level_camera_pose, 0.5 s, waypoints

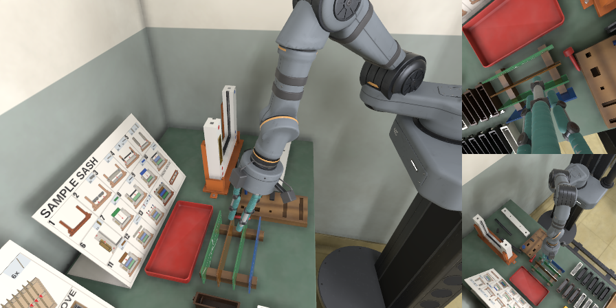R 3 594 443, -29 95 -9, -5 8 100, 31. Base. Camera 1468, -2 64 77, 100 3 0
R501649361471595491495508600031 B500500500

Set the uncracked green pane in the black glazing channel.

R502651350499600500470500595031
